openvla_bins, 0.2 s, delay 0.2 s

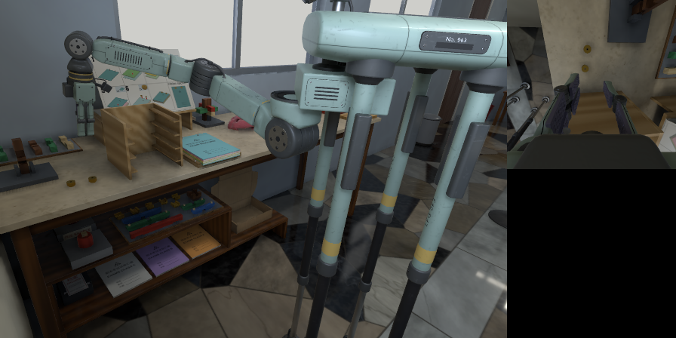R -536 -133 981, -20 87 44, -65 -46 61, 41. Base. Camera 521, 6 -90 -42

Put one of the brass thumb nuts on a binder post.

126 151 139 128 129 125 87 128 128 128
